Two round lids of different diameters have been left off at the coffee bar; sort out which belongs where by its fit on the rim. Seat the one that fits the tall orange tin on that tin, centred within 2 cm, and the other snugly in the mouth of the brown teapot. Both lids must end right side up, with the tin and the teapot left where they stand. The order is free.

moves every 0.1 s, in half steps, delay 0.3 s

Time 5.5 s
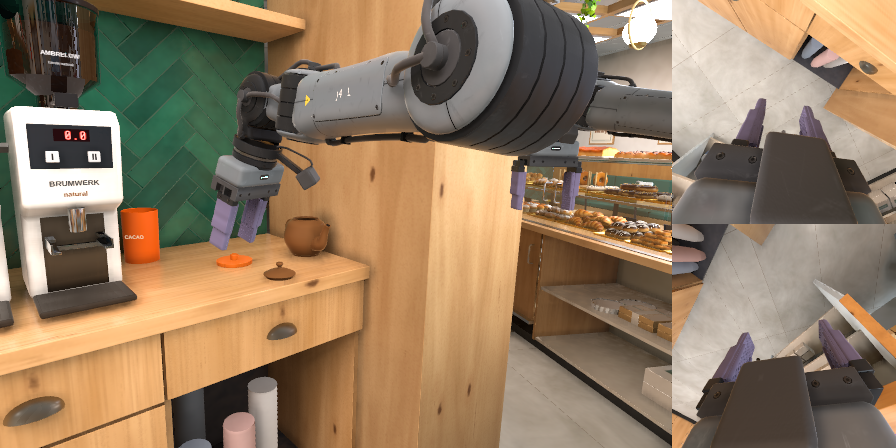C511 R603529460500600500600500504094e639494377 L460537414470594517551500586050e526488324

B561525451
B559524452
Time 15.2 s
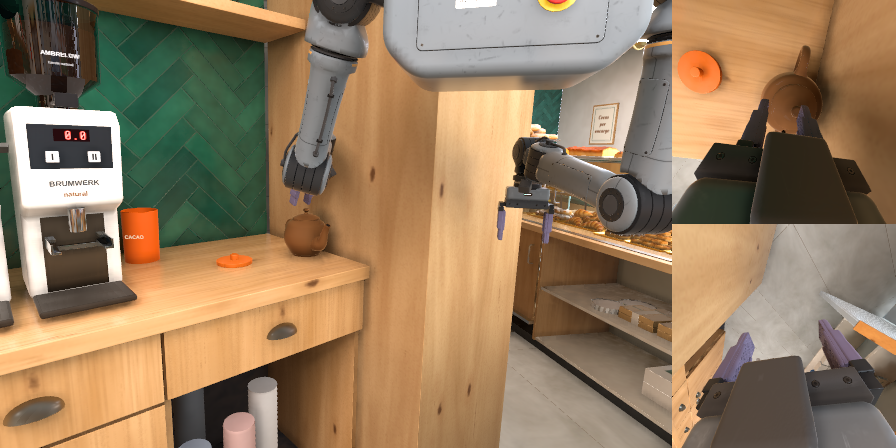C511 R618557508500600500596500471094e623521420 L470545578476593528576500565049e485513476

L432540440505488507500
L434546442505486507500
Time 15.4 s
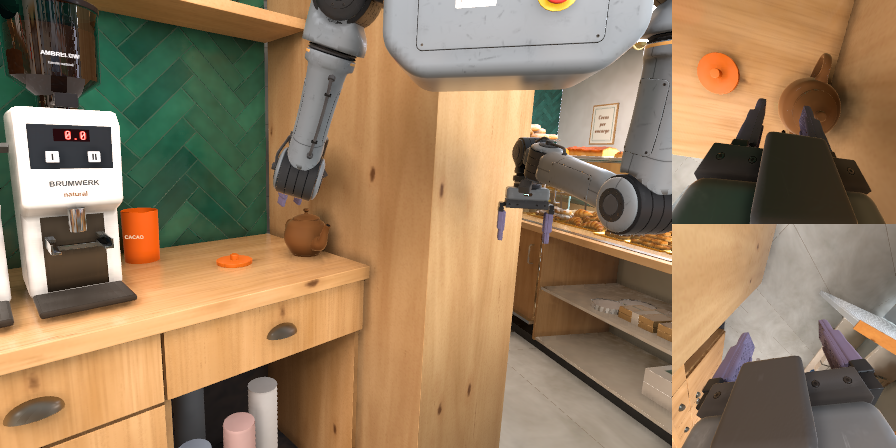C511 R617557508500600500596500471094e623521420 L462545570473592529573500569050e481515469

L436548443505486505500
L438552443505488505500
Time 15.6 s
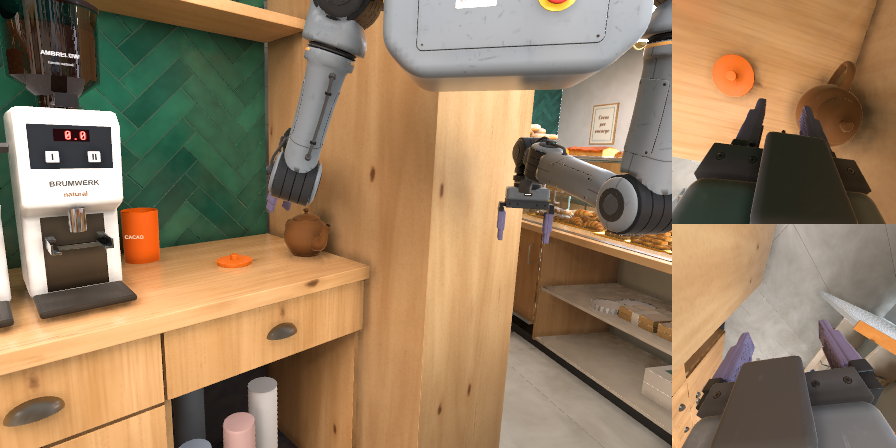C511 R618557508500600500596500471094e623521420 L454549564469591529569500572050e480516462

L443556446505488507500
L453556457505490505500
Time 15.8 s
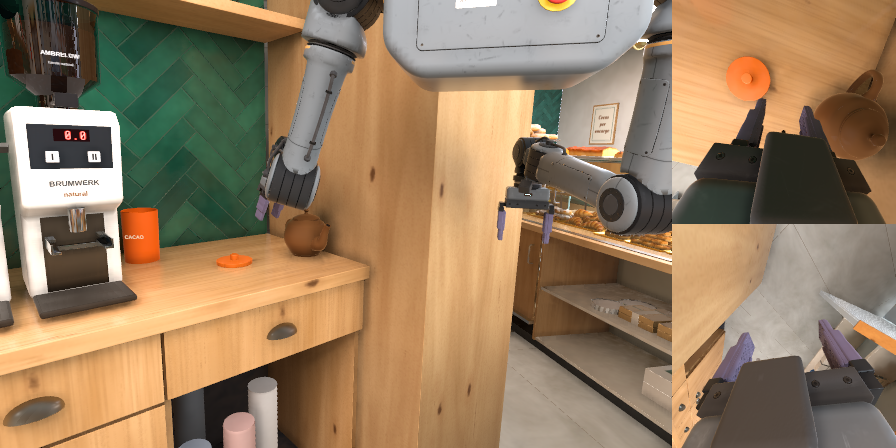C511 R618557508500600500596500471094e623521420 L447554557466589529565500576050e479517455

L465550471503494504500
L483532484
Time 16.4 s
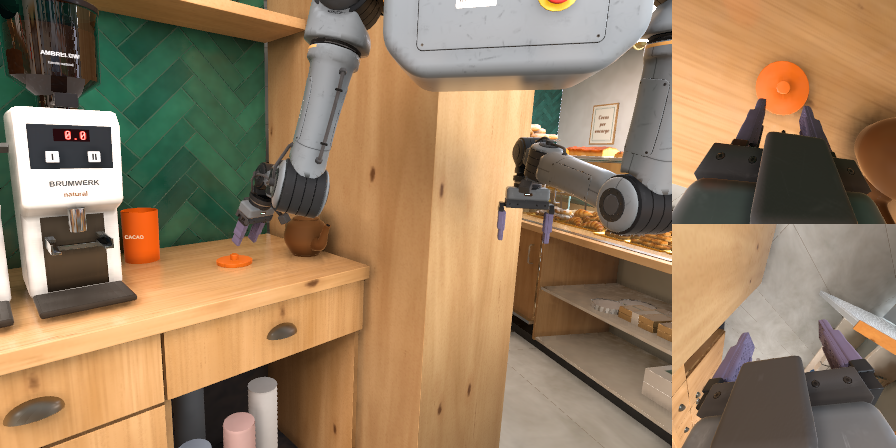C511 R618557508500600500596500471094e623521420 L434569546460587529559500581050e483520444

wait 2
L483514511502500500494
L469530521
L462540526
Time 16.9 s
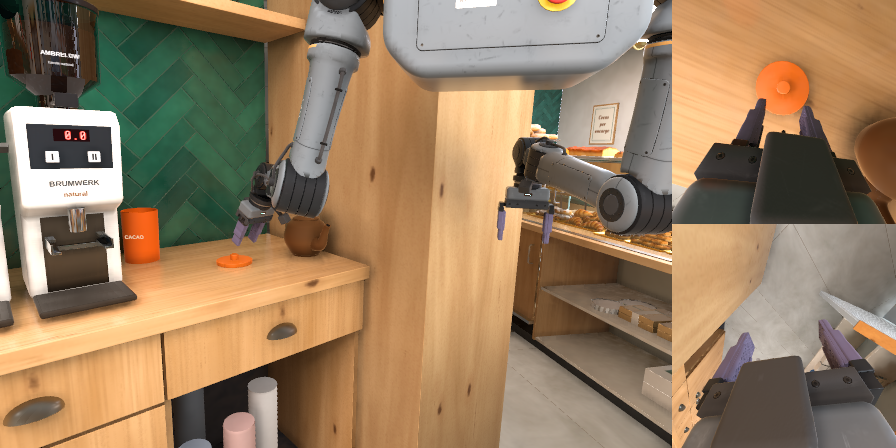C511 R618557508500600500596500471094e623521420 L434569546460587529559500581050e483520444

L461542524
L472538517
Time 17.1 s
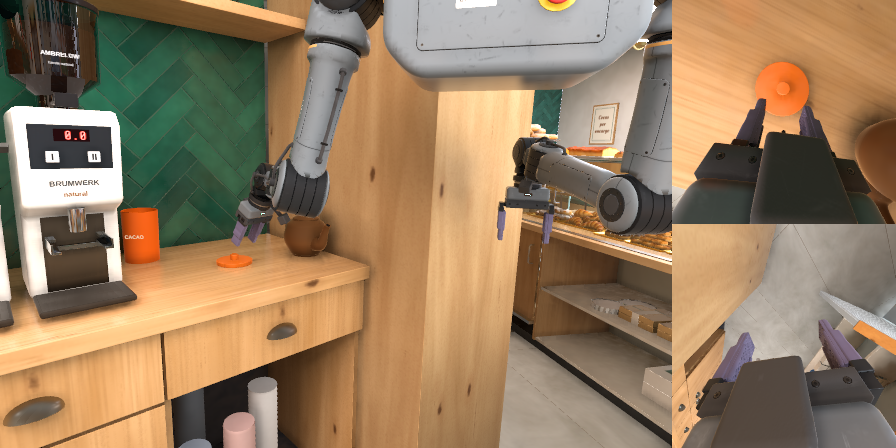C511 R618557508500600500596500471094e623521420 L433570546460587530559500581050e484520445

L485530508
L494518503
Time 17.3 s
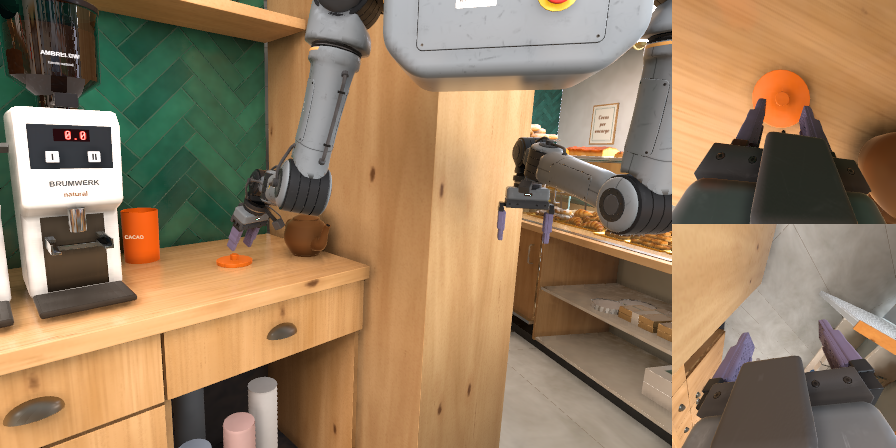C511 R618557508500600500596500471094e623521420 L429574549460587530559500581050e484520450

hold
hold
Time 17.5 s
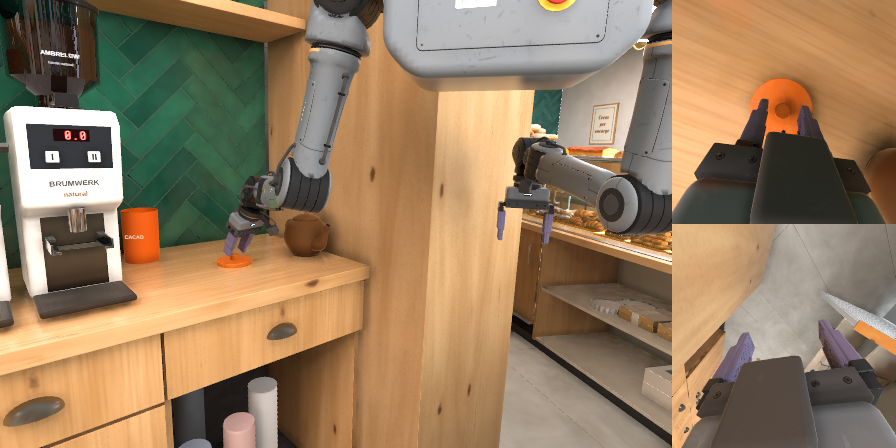C511 R617557508500600500596500471094e623521420 L425579551460587530559500581044e484519453

L500498500500500500460
L500500500500500500460
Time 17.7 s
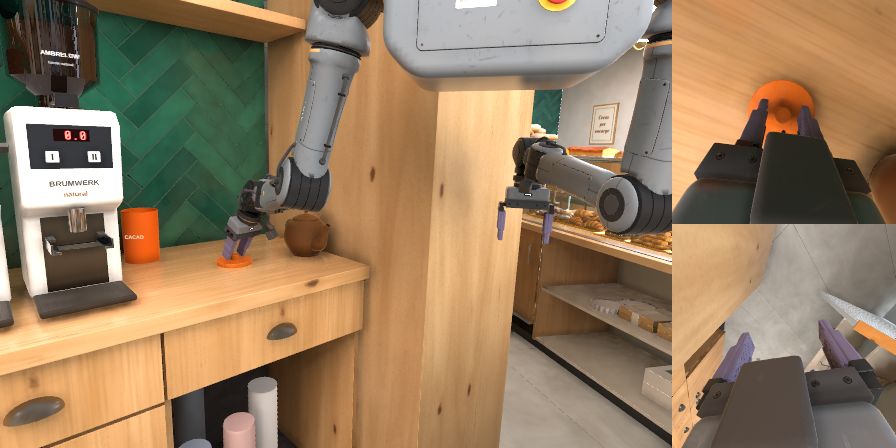C511 R618557508500600500596500471094e623521420 L425581552460587530559500581044e484519454

L500500500500500500460
hold
hold
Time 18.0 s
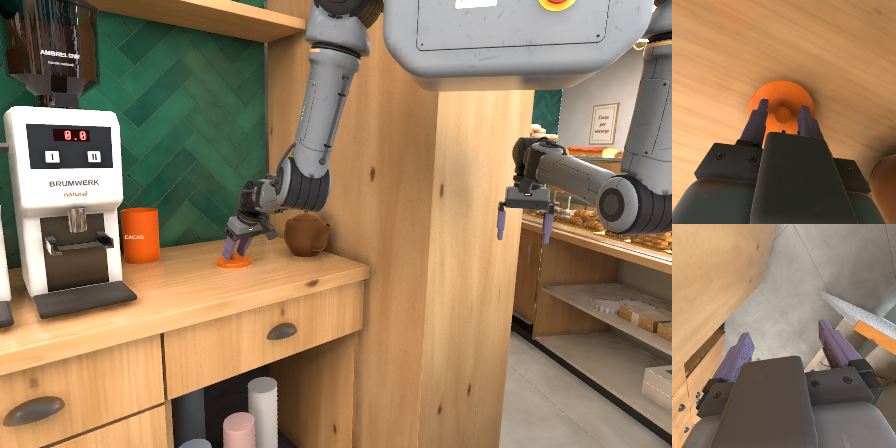C511 R618557508500600500596500471094e623521420 L425581552460587530559500581044e484519454

L500500500500500500465
hold
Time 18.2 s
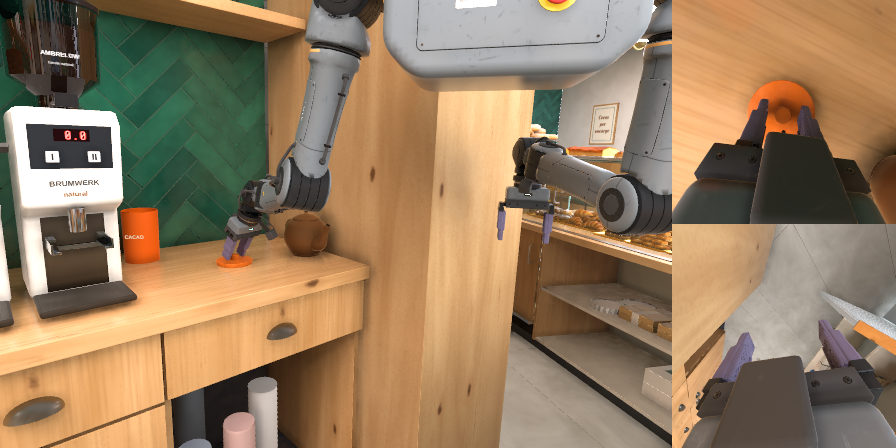C511 R618557508500600500596500471094e623521420 L425581552460587530559500581042e484519454

hold
hold
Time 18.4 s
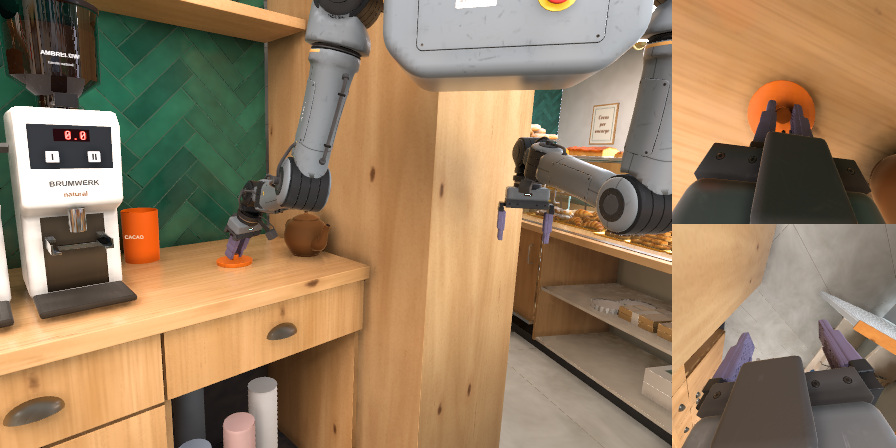C511 R618557508500600500596500471094e623521420 L425581552460587530559500581023e484519454

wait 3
L496470501
L490440502
L476420502
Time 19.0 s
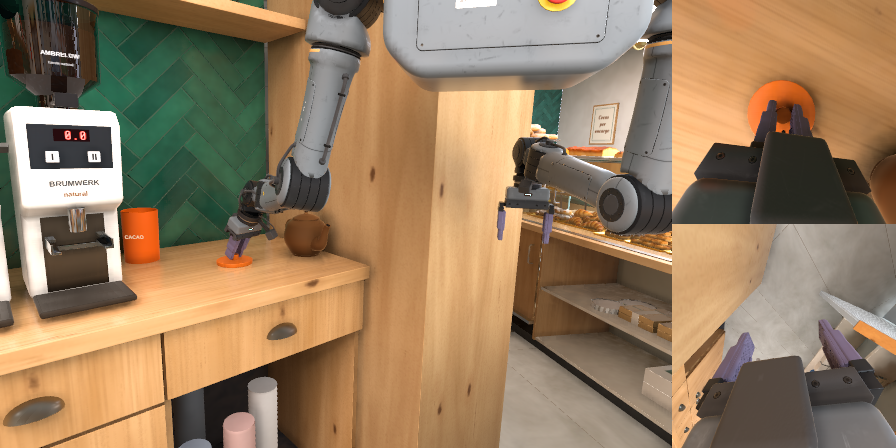C511 R618557508500600500596500471094e623521420 L425581552460587530559500581022e484519454

L462414502
L448414504
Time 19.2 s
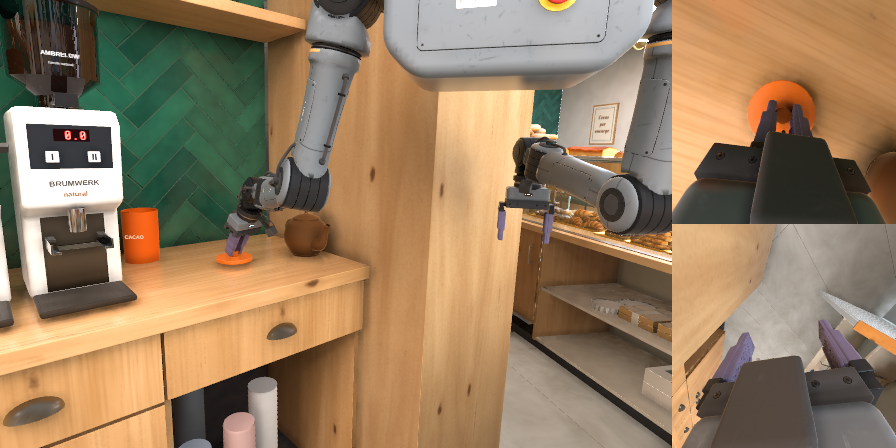C511 R618557508500600500596500471094e623521420 L424577552460586530559499581022e484519454

L436420506
L426430506
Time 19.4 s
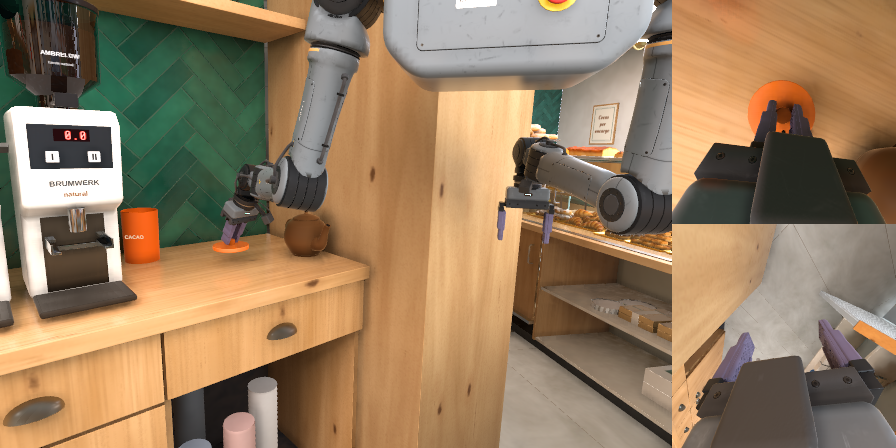C511 R618557508500600500596500471094e623521420 L421568552460586530559500581022e482519454

L420436505
L416444505
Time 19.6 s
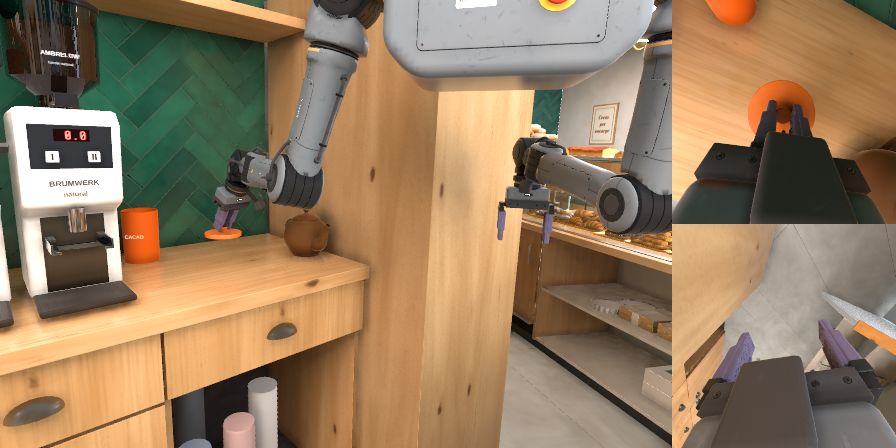C511 R618557508500600500596500471094e623521420 L415558553460587530559500581022e480518456

L412448506
L408454506
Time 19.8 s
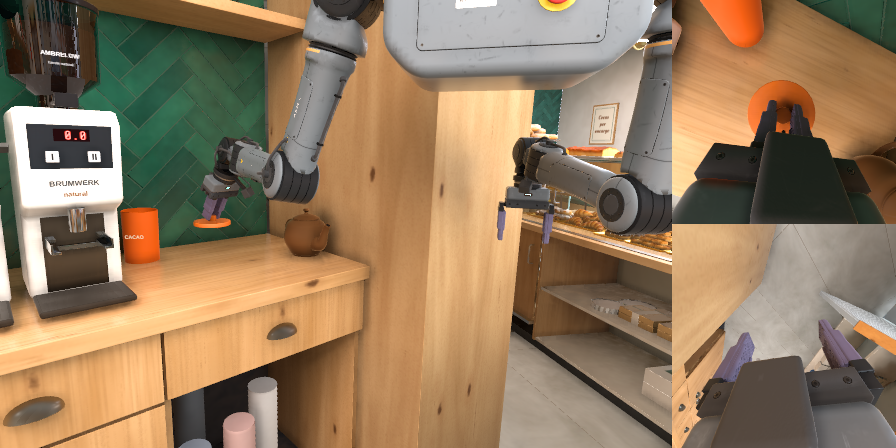C511 R618557508500600500596500471094e623521420 L406551553460587530559499581022e477516460

L406460507
L404468507
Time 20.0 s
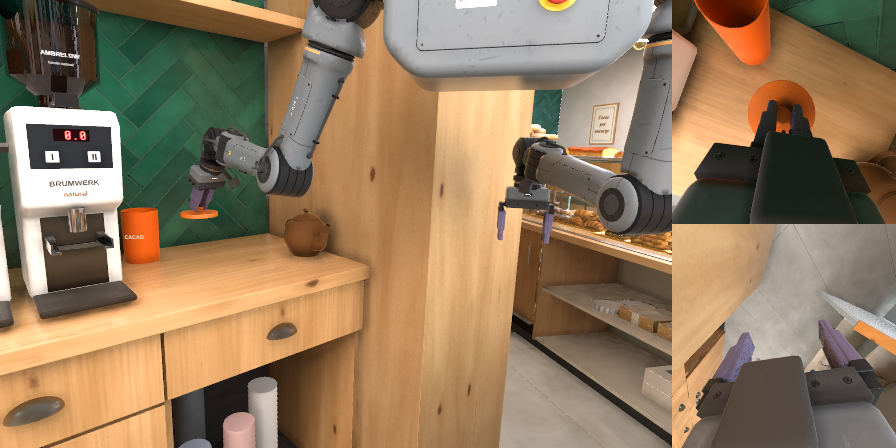C511 R618557508500600500596500471094e623521420 L397545554460587530559500581022e474514465

L402474507
L402482507
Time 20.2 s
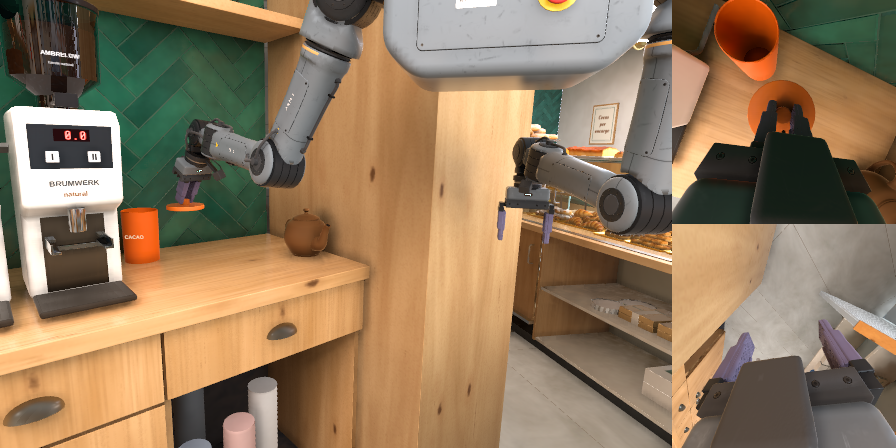C511 R618557508500600500596500471094e623521420 L387540554460587530559500581022e469510470

L406492507
L426508506
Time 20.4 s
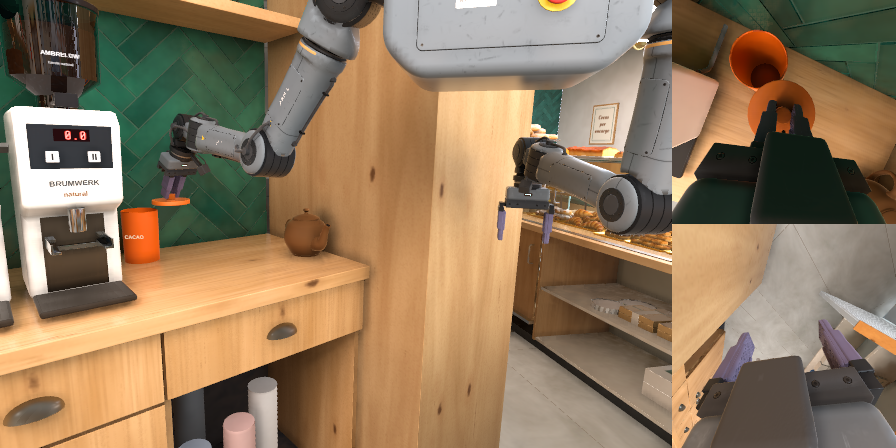C511 R618557508500600500596500471094e623521420 L376537555460587530559500581022e463505475

L452520502
L478518499
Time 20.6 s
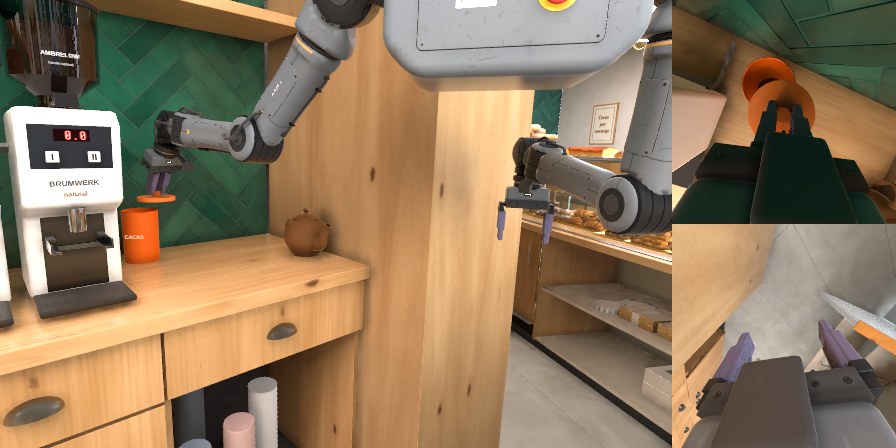C511 R617557508500600500596500471094e623521420 L365536556460587530559499581022e457498479

hold
hold
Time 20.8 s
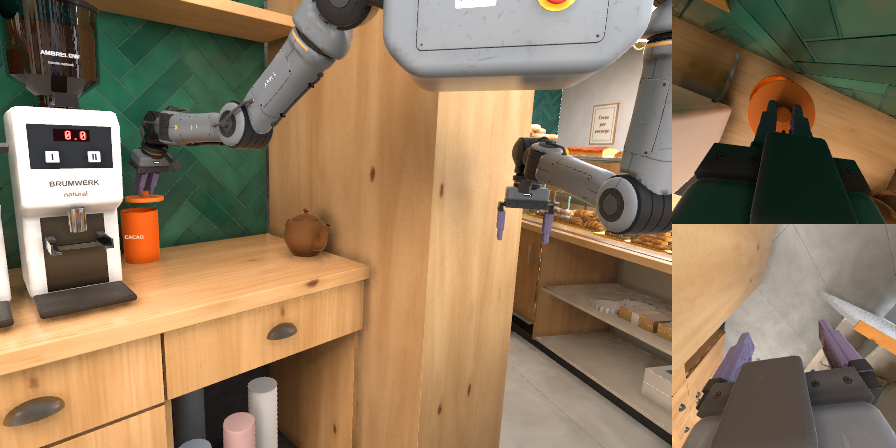C511 R617557508500600500596500471094e623521420 L358537557460587530559499581022e451490482

hold
hold
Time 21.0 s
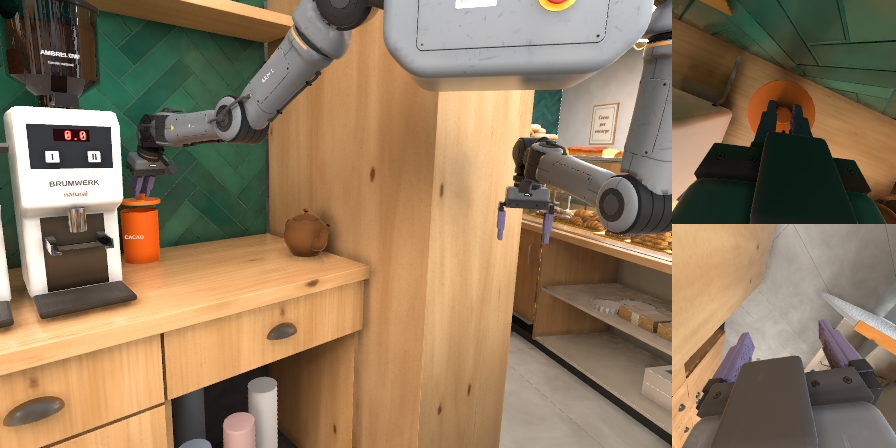C511 R618557508500600500596500471094e623521420 L356538556460587530559499581022e449488483

hold
L494514501
L490528502
L492524501
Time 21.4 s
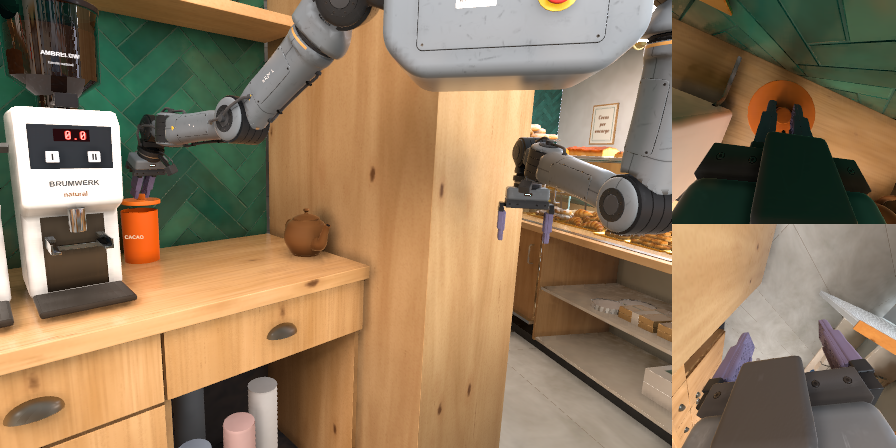C511 R618557508500600500596500471094e623521420 L356538556460587530559500581022e449488483

L496516501
hold
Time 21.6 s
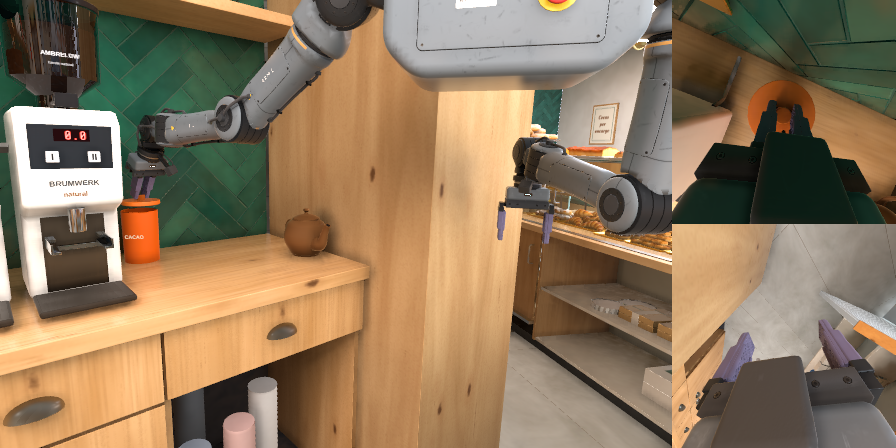C511 R618557508500600500596500471094e623521420 L356540557460587530559500581022e448487483

hold
hold
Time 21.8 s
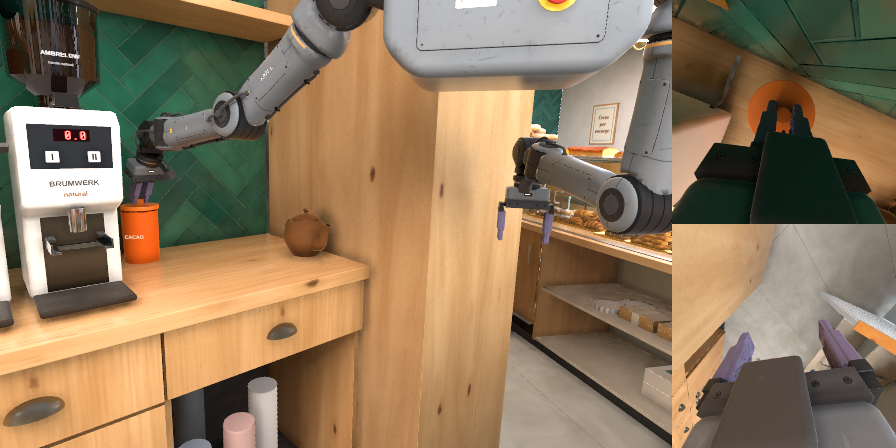C511 R618557508500600500596500471094e623521420 L355543557460587530559500581022e447485484

L500502500500500500520
hold
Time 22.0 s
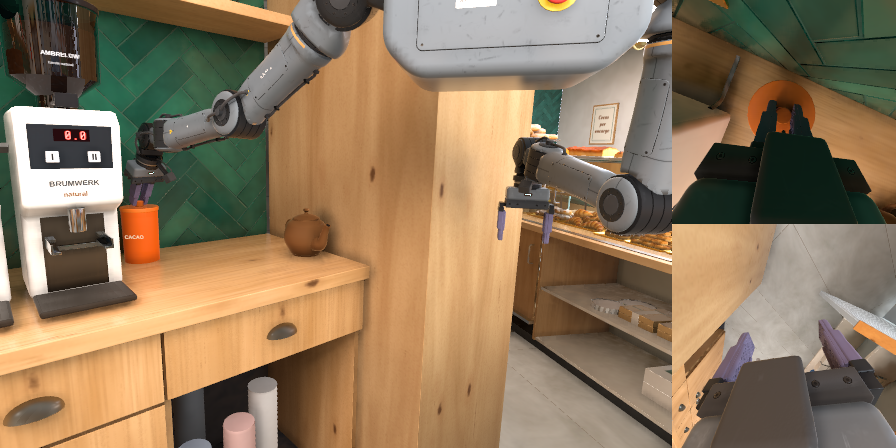C511 R618557508500600500596500471094e623521420 L355544557460587530559500581022e447485484

hold
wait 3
L500498500
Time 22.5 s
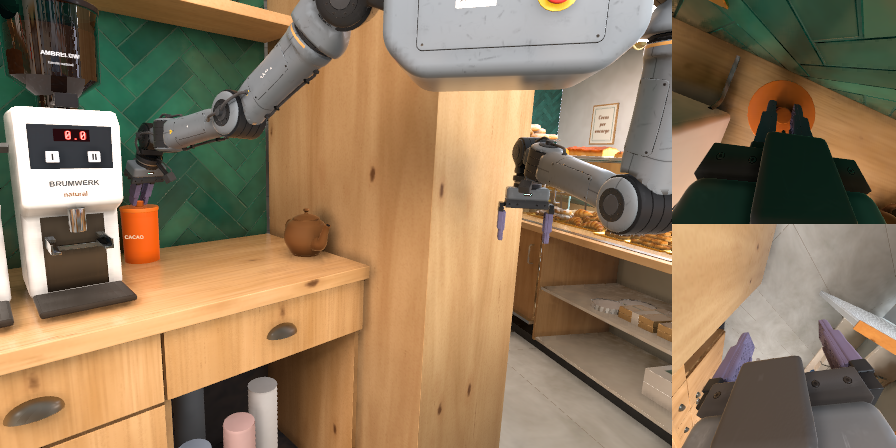C511 R617557508500600500596500471094e623521420 L355544557460586530559500581022e447485484

hold
L504484497500500500540
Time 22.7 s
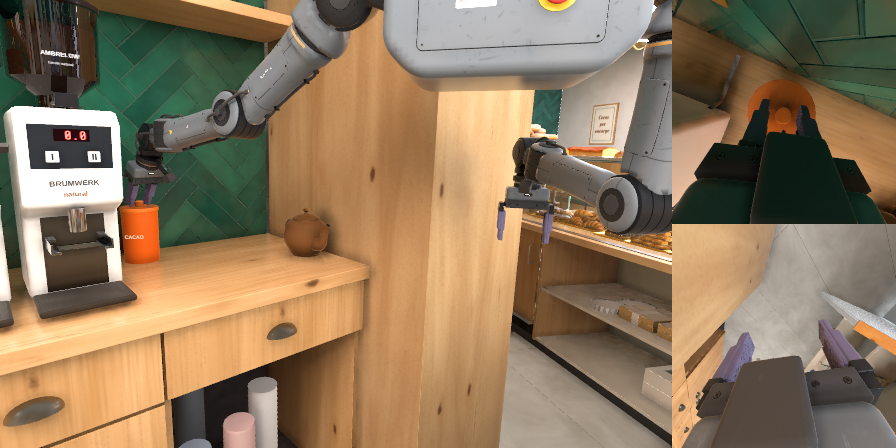C511 R618557508500600500596500471094e623521420 L355544557460587530559500581042e447485484

L509454494500500500540
L524432484500500500538
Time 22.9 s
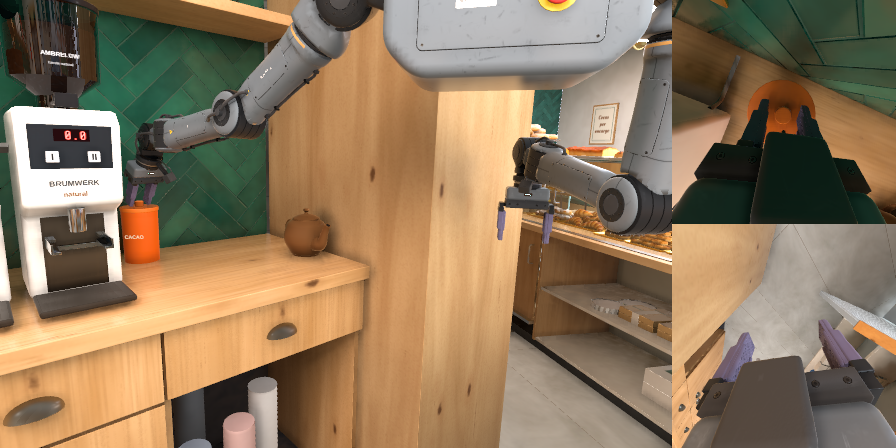C511 R618557508500600500596500471094e623521420 L355544557460586530559500581042e447485484

L544424469
L558438456
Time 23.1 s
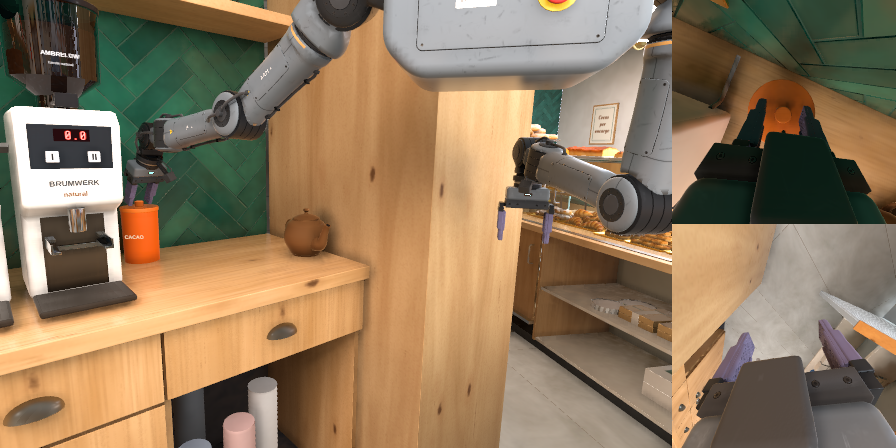C511 R618557508500600500596500471094e623521420 L355542557460586530559500581056e448486484

L562462454
L549482464
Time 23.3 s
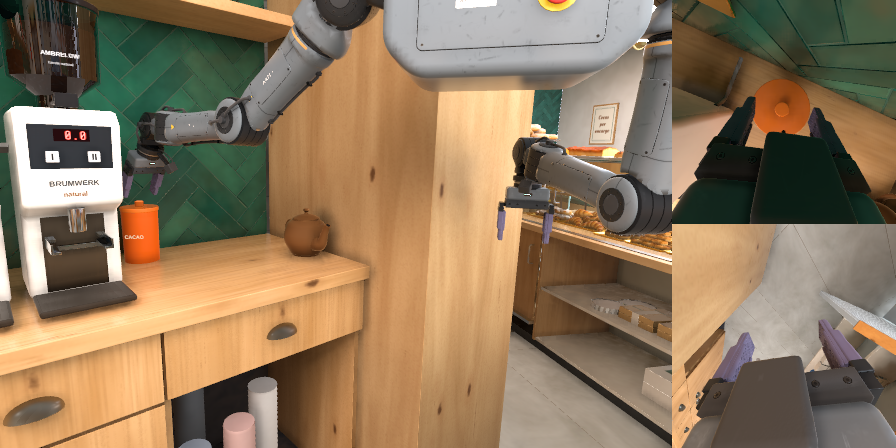C511 R617557508500600500596500471094e623521420 L357535555459586530559500581085e450490482

L524494482
hold
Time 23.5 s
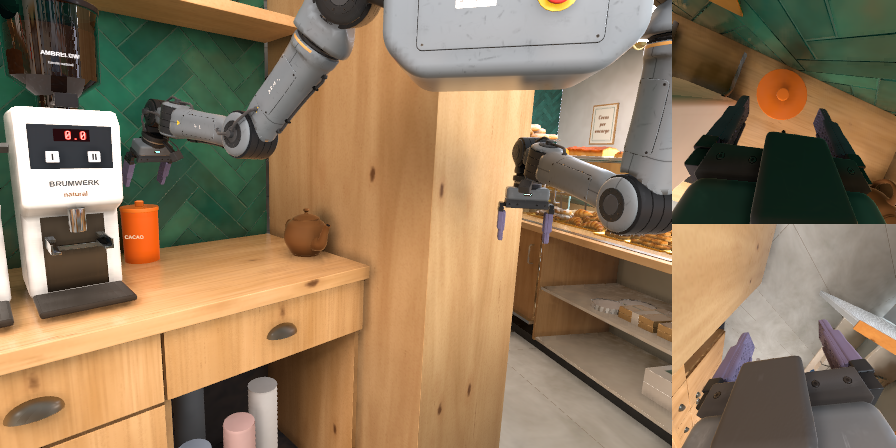C511 R618557508500600500596500471094e623521420 L363527550459586530559500581094e455497478

hold
hold
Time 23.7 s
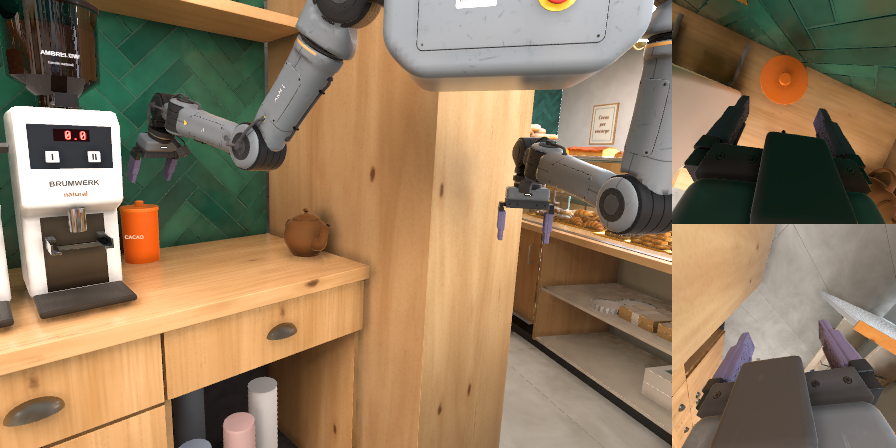C511 R618557508500600500596500471094e623521420 L369525546459586530559500581094e459502475

hold
hold
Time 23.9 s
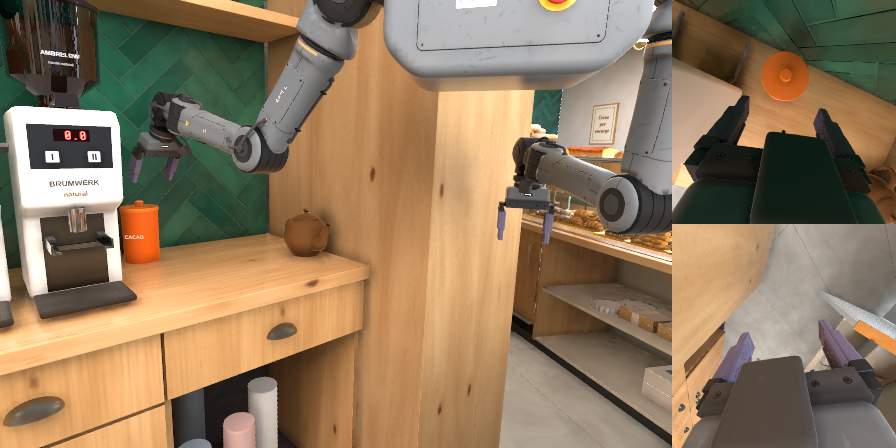C511 R618557508500600500596500471094e623521420 L370525546459586530559500581094e460503474

hold
hold
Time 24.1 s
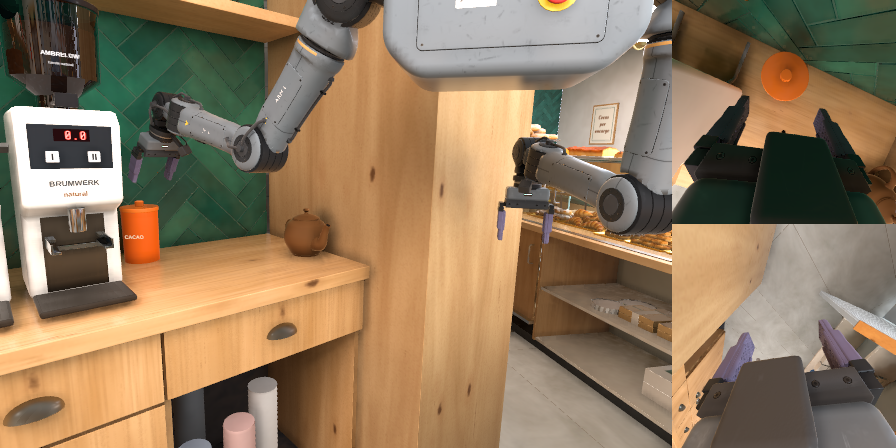C511 R618557508500600500596500471094e623521420 L370525546460586530559500581094e460502474

hold
hold
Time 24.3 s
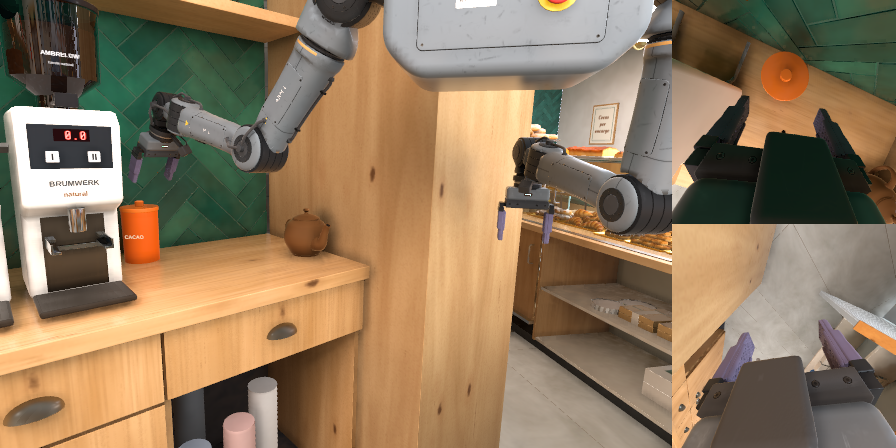C511 R618557508500600500596500471094e623521420 L370525546460586530559500581094e460502475

hold
hold
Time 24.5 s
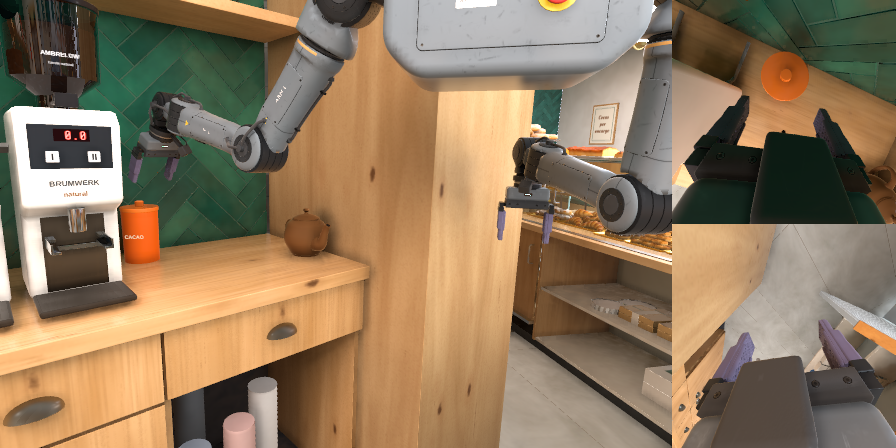C511 R618557508500600500596500471094e623521420 L370525546460586530559500581094e460502475

hold
hold
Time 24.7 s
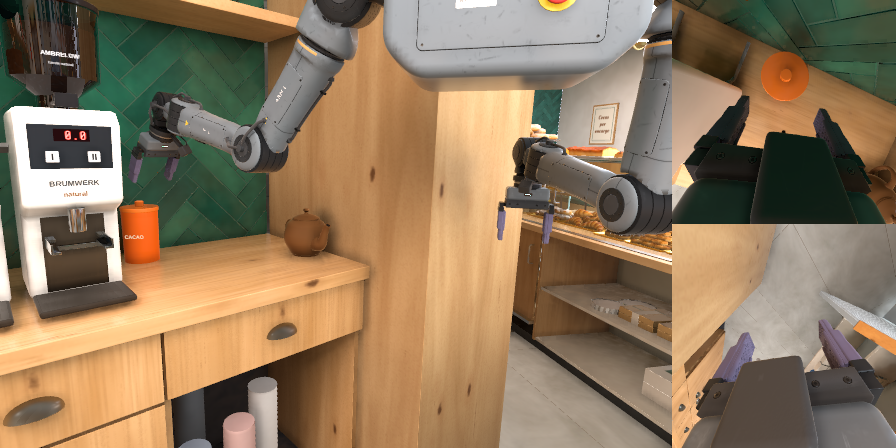C511 R618557508500600500596500471094e623521420 L370525546460586530559500581094e460502475

done
